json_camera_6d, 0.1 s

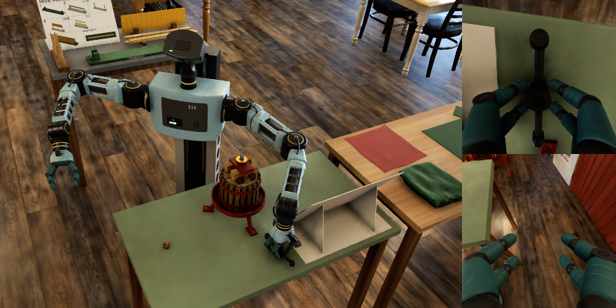R -643 119 1699, 15 97 -17, -97 11 -23, 61, tips 19 -39 131, 19 39 131, -19 38 131, -19 -39 131. L 178 353 1622, -5 78 62, -83 31 -46, 28, tips 19 22 131, 19 -23 131, -19 -23 131, -19 23 131. Base. Camera 2046, 5 -78 -62
{"right": {"position": [-0.643, 0.119, 1.699], "rotation": [0.201, -0.199, -0.959, -0.968, 0.113, -0.226], "gripper": 0.061, "thumb": [0.019, -0.039, 0.131], "index": [0.019, 0.039, 0.131], "middle": [-0.019, 0.038, 0.131], "ring": [-0.019, -0.039, 0.131]}, "left": {"position": [0.178, 0.353, 1.622], "rotation": [0.552, 0.542, -0.634, -0.832, 0.310, -0.460], "gripper": 0.028, "thumb": [0.019, 0.022, 0.131], "index": [0.019, -0.023, 0.131], "middle": [-0.019, -0.023, 0.131], "ring": [-0.019, 0.023, 0.131]}, "base": [0.000, 0.000, 0.000]}

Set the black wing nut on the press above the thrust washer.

{"right": {"position": [-0.643, 0.119, 1.699], "rotation": [0.201, -0.199, -0.959, -0.968, 0.113, -0.226], "gripper": 0.062, "thumb": [0.019, -0.038, 0.131], "index": [0.019, 0.039, 0.131], "middle": [-0.019, 0.038, 0.131], "ring": [-0.019, -0.039, 0.131]}, "left": {"position": [0.178, 0.354, 1.623], "rotation": [0.552, 0.541, -0.634, -0.832, 0.309, -0.461], "gripper": 0.018, "thumb": [0.019, 0.015, 0.131], "index": [0.019, -0.018, 0.131], "middle": [-0.019, -0.017, 0.131], "ring": [-0.019, 0.018, 0.131]}, "base": [0.000, 0.000, -0.001]}
